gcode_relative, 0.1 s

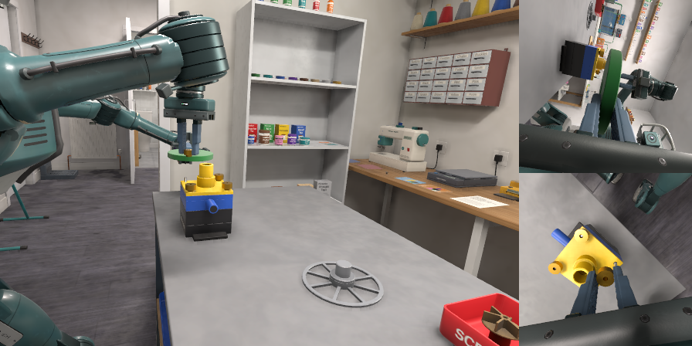R 425 34 196, -1 -1 -100, -73 68 0, 23. L 504 303 141, -15 -99 1, 1 0 100, 16. Base. Camera 203 -714 323, 48 85 -22, 88 -48 6

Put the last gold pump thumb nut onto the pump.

T1 G91 G1 X-0.2 Y8.1 Z-6.5 A0.2 B0.2 C4.4 S0.3
T2 G91 G1 X0.0 Y0.0 Z0.0 A0.0 B0.0 C0.0 S13.7
